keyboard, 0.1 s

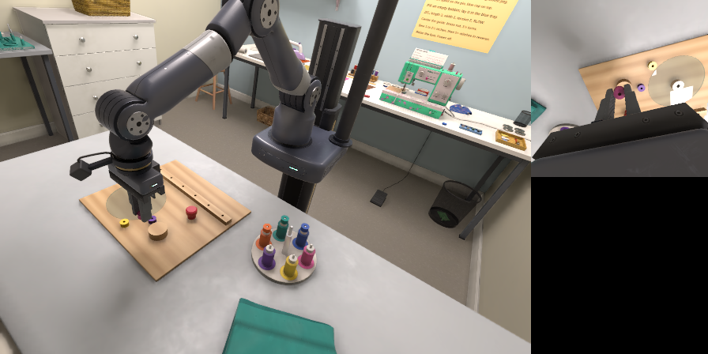R -206 438 427, -1 100 1, -81 -1 59, 19. Base. Camera 546, 8 58 81, 99 -14 0

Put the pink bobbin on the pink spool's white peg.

> d21 r6 s1 q2 x6
